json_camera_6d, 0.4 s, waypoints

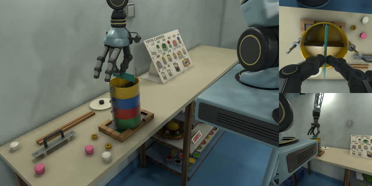R -80 -96 921, 1 92 40, -61 32 -72, 0, tips 0 -13 176, 30 105 171, 0 10 178, -30 106 171. Base. Camera 592, -4 -89 -45
{"arm": {"position": [-0.080, -0.096, 0.921], "rotation": [0.789, 0.241, -0.566, -0.615, 0.321, -0.720], "gripper": 0.000, "thumb": [0.000, -0.013, 0.176], "index": [0.030, 0.105, 0.171], "middle": [0.000, 0.010, 0.178], "ring": [-0.030, 0.106, 0.171]}, "base": [0.000, 0.000, 0.000]}

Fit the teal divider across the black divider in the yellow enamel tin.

{"arm": {"position": [-0.079, -0.091, 0.922], "rotation": [0.787, 0.243, -0.566, -0.616, 0.321, -0.719], "gripper": 0.000, "thumb": [0.000, -0.009, 0.175], "index": [0.030, 0.105, 0.171], "middle": [0.000, 0.004, 0.176], "ring": [-0.030, 0.106, 0.170]}, "base": [0.000, 0.000, 0.000]}
